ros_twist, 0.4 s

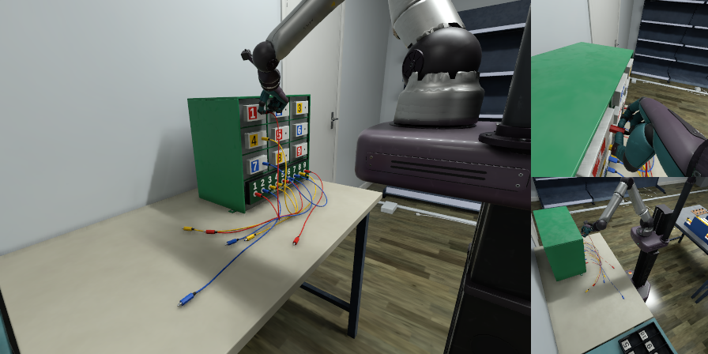R 582 -139 353, 51 -6 -86, -5 -100 4, 1, tips 17 35 106, 19 56 109, 6 46 62, -10 43 56, -22 42 51. Base. Camera -9 576 418, 61 -73 -31, -77 -63 -3

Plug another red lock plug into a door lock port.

twist: {linear: {x: 0.000, y: 0.000, z: 0.000}, angular: {x: 0.00, y: 0.00, z: 0.00}}
gripper: {position: 0.009}
thumb: {thumb_x: -0.005, thumb_y: -0.059, thumb_z: 0.027}
index: {index_x: -0.009, index_y: 0.059, index_z: 0.027}
middle: {middle_x: 0.000, middle_y: -0.001, middle_z: 0.004}
ring: {ring_x: 0.000, ring_y: -0.001, ring_z: 0.003}
little: {little_x: 0.000, little_y: 0.001, little_z: 0.003}
cmd_vel: {linear: {x: 0.000, y: 0.000}, angular: {z: 0.000}}
